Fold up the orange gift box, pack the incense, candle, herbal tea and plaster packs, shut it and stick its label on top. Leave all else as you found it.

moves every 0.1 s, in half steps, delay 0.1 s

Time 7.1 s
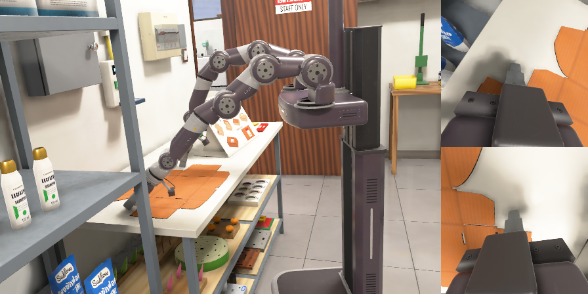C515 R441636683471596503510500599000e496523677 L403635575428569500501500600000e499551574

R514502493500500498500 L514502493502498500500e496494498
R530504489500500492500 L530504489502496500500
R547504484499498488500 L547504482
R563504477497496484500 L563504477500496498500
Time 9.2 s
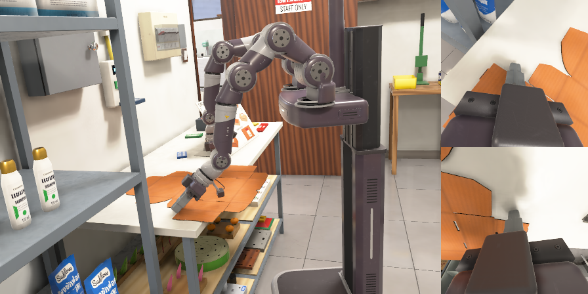C515 R484637668510600500499500600000e499513668 L447635559428568491488500599000e511530567

R498488498 L504494500
R494480500 L500478500500498498540
R496484502 L496456500500500500540
L502442502496504504540
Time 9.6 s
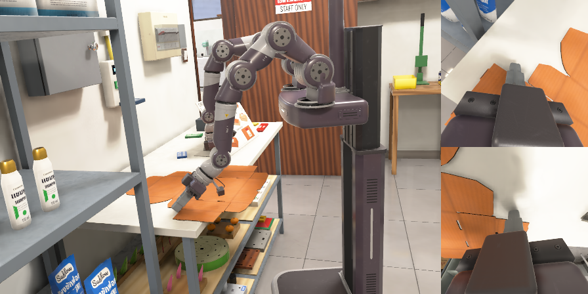C515 R484635668510599500499500600000e499511668 L447633559429569491487500599007e511527567

R500498502 L512436499487516517500
R500492500 L526440499477530529500
R500474500 L552456496470542539500
R498460494498490500500e506484500 L578474495464550546500e527536439
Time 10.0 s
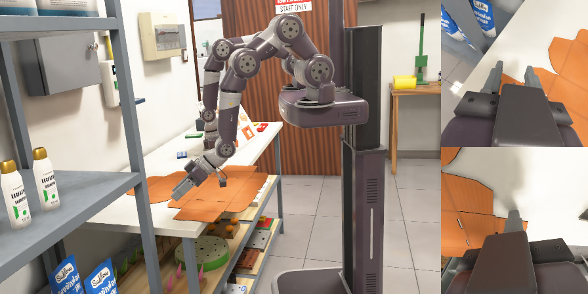C515 R484634668511599500499500600000e499510668 L449620559420560494499508600047e516519565

R487462477494466500500e507474486 L592486496464554548500e524558415
R472468455492444500500e501484472 L596492498464552550500e536572400
R457480436492436500500 L598492498464552550500
R447488424490436500500 L602492500464552550500
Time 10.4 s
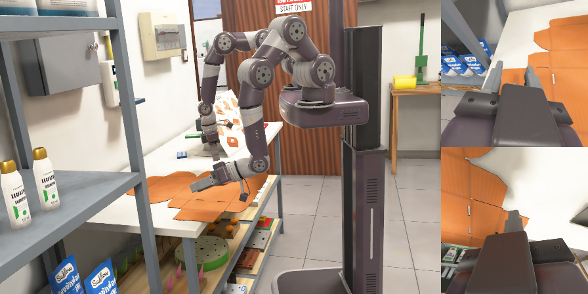C515 R481627664510599499481503598000e501504665 L465616558407536512525535590047e523529549

R447492422488436501500 L606494499464554552500
R451496424488436501500e493516478 L608496501464554552500e584562416
R451502426490436500500 L610498501464552548500
R453514432490438500500 L608502501464554548500
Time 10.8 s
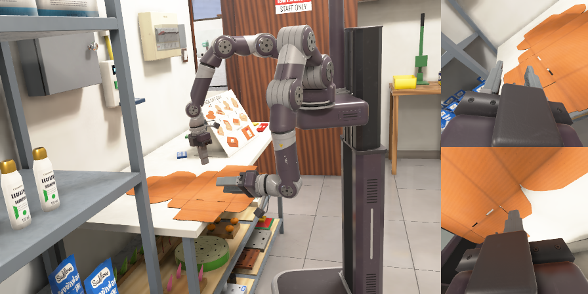C515 R469624646511599497432510573000e499509655 L490615558412506547536572559047e541543529

R468530455490444500500 L602510502464554548500
R483540479490456502500 L592524506464554548500
R494540492494476502500 L568546509462554548500
R500532500 L542562510466550544500
